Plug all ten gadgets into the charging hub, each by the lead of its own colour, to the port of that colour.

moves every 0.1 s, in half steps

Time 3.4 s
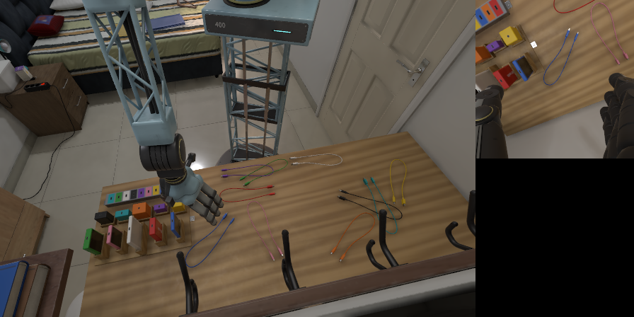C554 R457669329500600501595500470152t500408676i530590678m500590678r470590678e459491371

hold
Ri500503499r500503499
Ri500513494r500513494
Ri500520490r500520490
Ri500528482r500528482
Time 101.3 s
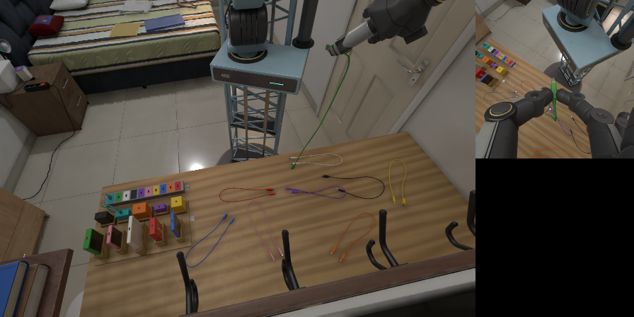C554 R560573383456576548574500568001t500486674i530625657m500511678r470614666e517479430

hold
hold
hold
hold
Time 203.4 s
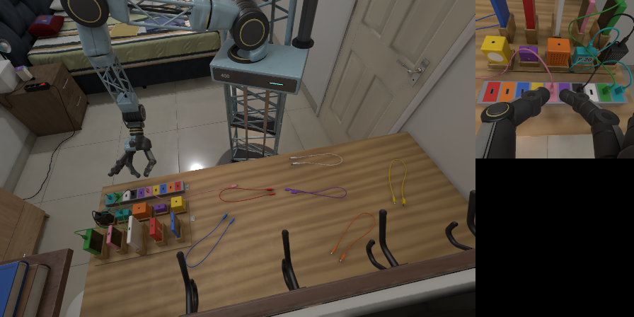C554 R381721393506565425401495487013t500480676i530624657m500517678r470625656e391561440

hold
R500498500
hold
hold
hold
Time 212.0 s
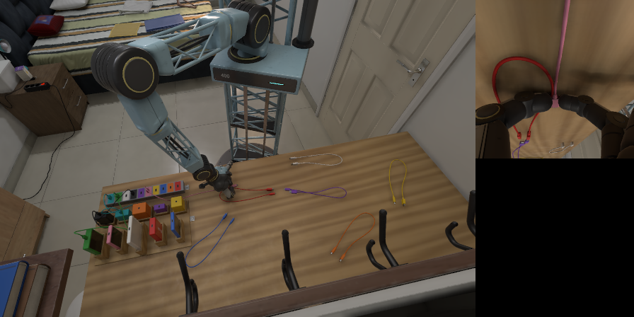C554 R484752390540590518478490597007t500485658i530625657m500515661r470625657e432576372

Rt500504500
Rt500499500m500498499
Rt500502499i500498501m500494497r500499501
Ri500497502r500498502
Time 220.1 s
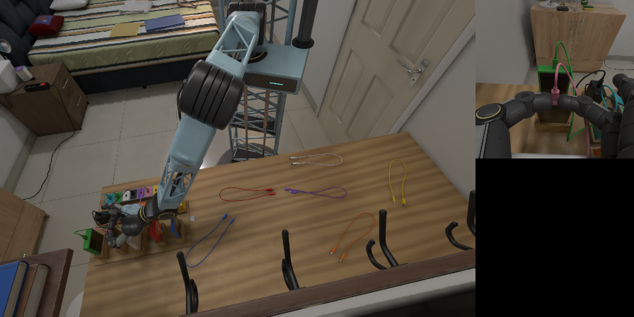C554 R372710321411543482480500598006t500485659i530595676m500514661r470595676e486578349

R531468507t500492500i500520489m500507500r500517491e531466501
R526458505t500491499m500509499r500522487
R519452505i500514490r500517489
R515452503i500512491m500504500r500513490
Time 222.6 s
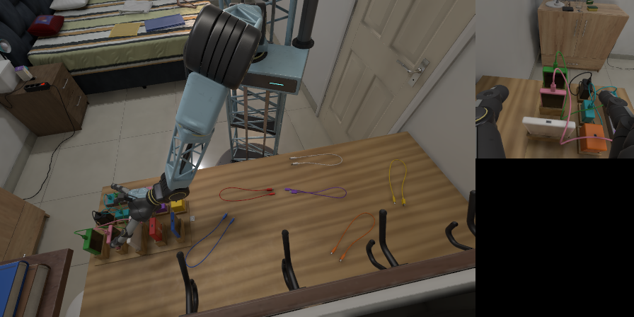C554 R388693327416549476473500596139t500417676i530624657m500579679r470625657e493553354

R589508550512468473500t500508500m500489500
R592508550512464470500t500507499m500489499
R590508551516462468500t500506499m500489499e438422553
R588510548518460468500t500507500m500489500e436428555
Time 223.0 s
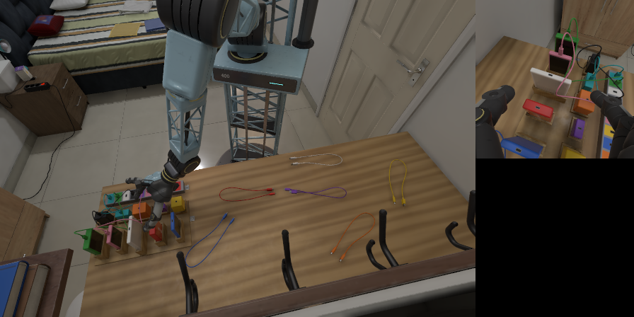C554 R408695338436567463449499586116t500426676i530624657m500565678r470625657e483537364

R585510545521460468500t500507500m500489500e436436557
R583510545525460470500t500508500m500489500
R580510544526458472500t500509500m500488500
R580512542528458474500t500509500m500488500
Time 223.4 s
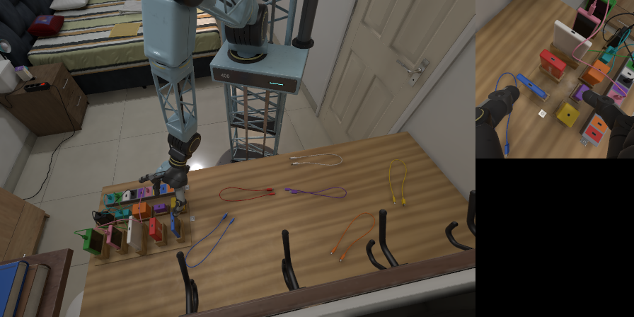C554 R427698348463585462426498567095t500434676i530624657m500552678r470625657e472525374

R578512538530458474500t500509500m500488500
R578512538533458477500t500509500m500488500
R577512537535458480500t500510500m500488500
R577514537538458483500t500510500m500488500
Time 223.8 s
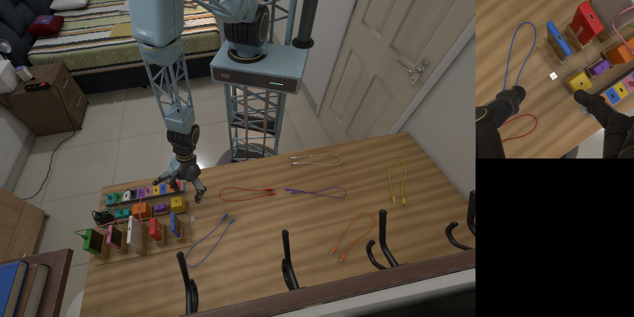C554 R444701357487596476409498541072t500444676i530624657m500539678r470625657e466519381

R577514534537456486500t500509500m500488500
R578514536537458489500t500510500m500488500
R580514534539458492500t500511500m500488500
R580514532539458495500t500512500m500495500
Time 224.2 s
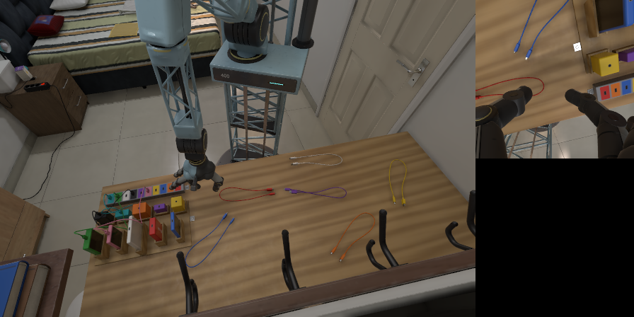C554 R461704365498600501401498510047t500454676i530624657m500525678r470625657e470520379

R581516533540456499500t500512500m500495500e561524458
R580516534538458503500t500512500e579530452
R580516532536458505500t500513499e596534451
R583516535536458507500t500513499e599540454
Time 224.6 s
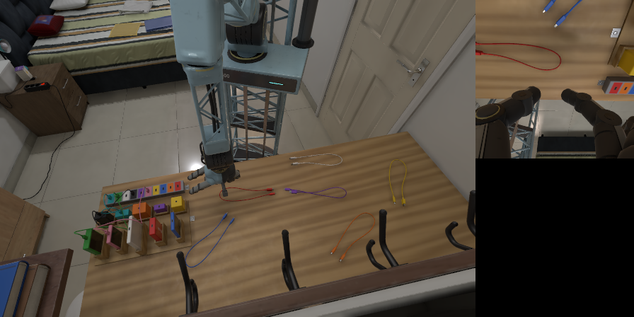C554 R478707373492596527403498478029t500468676i530624657m500520678r470625657e487525370

R583518535534460511500t500503499i500500501m500495499e594544458
R580516534531460514500t500501500m500499500e595548462
R577516534529462515500t500502500e606550466
R577516534528462516500t500504500e612556472
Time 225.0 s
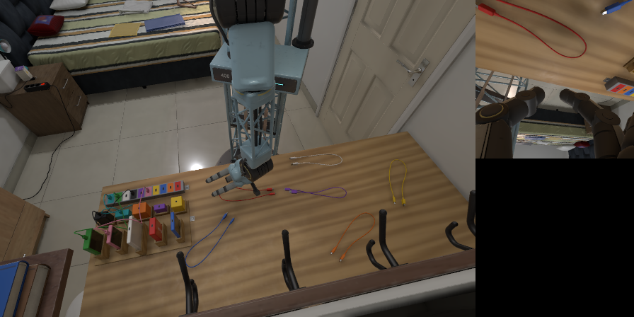C554 R495710381472586543414497449022t500473676i530625657m500518678r470625657e509535362

R579516537526462518500e606560476
R582516538523462520500t500502499m500498499e611562483
R581518539517460519500t500511496i500498502m500483493r500497502e626560496
R582518540515460516500t500501500i500500499m500501500r500500499
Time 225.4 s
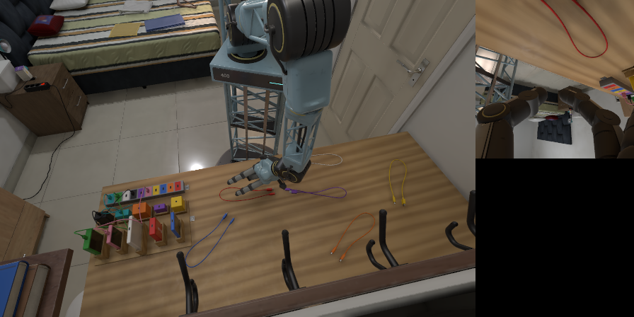C554 R511714390447573544433497426014t500478675i530624658m500515676r470624658e534548359

R583516542510462513500t500502500i500499500m500497499r500500499
R585514545503462508500t500498502i500501498m500510504r500503498
R588516548501460502500i500505496m500506502
R589516550500458497500t500499501i500505496e621516558
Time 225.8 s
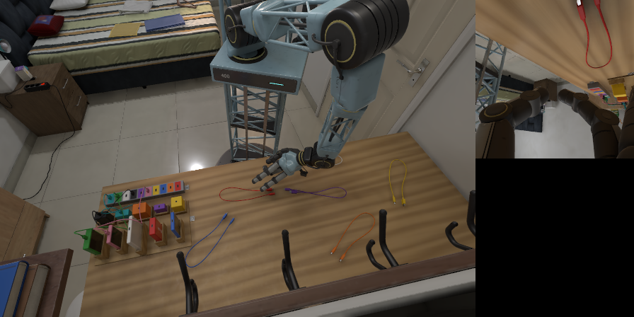C554 R530717399432567529458497409015t500479675i530620661m500517677r470625656e564555367

R592516550498458494500e615512567
R596516552495458491500i500503497e614506579
R601518556497460490500e605504583
R605518558499460488500e597506587
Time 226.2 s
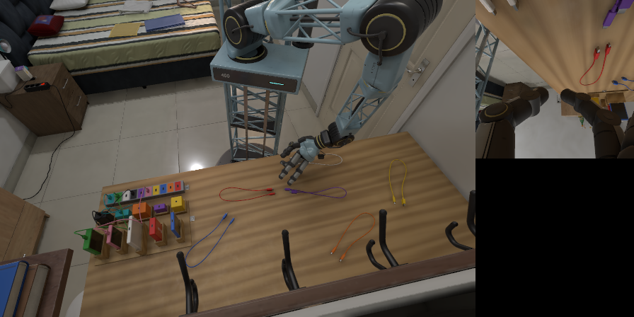C554 R550721410430571506488496401017t500478676i530624657m500519678r470625657e588558384

R602520557499462488500e587508587
R590524551500468490500
R572530541499476493500
R546534523499486496500
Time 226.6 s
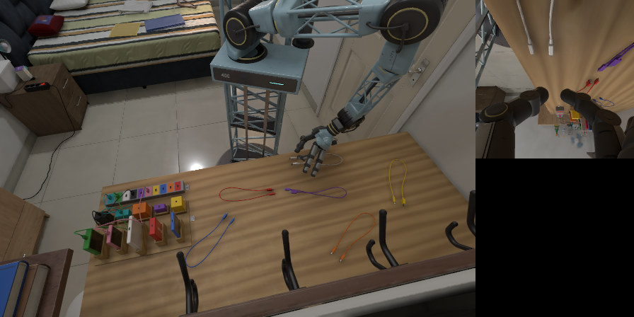C554 R570726420435575489512496401017t500478676i530625657m500519678r470625657e604561401

R520534510
R504522502
R500506497502500499500
hold
